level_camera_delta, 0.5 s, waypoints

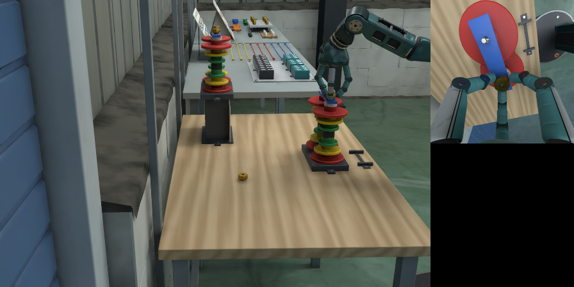R 363 407 1553, 0 100 -1, 68 -1 -74, 30, tips 0 -22 152, 21 12 151, -20 12 152. Base. Camera 650, 0 35 94, 100 1 0

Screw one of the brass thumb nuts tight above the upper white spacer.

R500500501500512500479t500516492i481489490m521488488 B500500500
